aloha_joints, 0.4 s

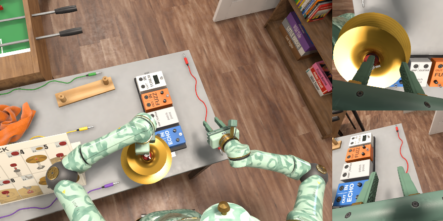R joints 56 44 -68 131 40 -90 -89, 501 -120 189, 79 21 -57, 26 -96 0, 40. L joints 74 38 -64 115 130 -137 32, 425 160 198, 0 -1 -100, 100 -2 0, 51. Torso joints 335. Base. Camera 167 177 1204, 36 -11 -93, -9 -99 8
[1.291, 0.661, -1.111, 2.011, 2.275, -2.398, 0.561, 0.47, 0.972, 0.769, -1.182, 2.286, 0.706, -1.576, -1.560, 0.36, 0.335, 0.000, 0.000, 0.000]

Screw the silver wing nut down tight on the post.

[1.364, 0.605, -1.208, 1.985, 2.228, -2.307, 0.846, 0.45, 0.971, 0.769, -1.182, 2.288, 0.706, -1.577, -1.559, 0.36, 0.335, 0.000, 0.000, 0.000]
